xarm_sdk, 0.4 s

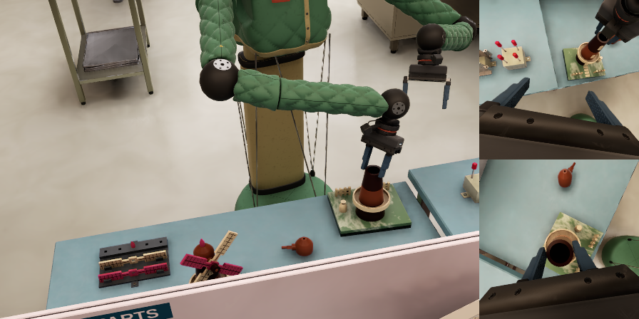R 786 23 200, 18 -33 -92, -87 -49 0, 51. L 646 263 290, 49 -29 -82, -50 -87 0, 110. Base. Camera 1935 -626 1269, -77 16 -61, 27 96 -8
right.set_servo_cartesian([786.4, 23.2, 200.1, 179.8, -22.4, -60.7])
right.set_gripper_position(391)
left.set_servo_cartesian([646.3, 263.2, 289.9, 179.9, -34.9, -30.0])
left.set_gripper_position(850)
base.move(0.0, 0.0, 0.0)

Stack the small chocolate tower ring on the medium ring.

right.set_servo_cartesian([786.5, 22.7, 196.8, 179.9, -22.4, -60.8])
right.set_gripper_position(380)
left.set_servo_cartesian([646.1, 263.1, 289.9, 179.9, -34.9, -30.0])
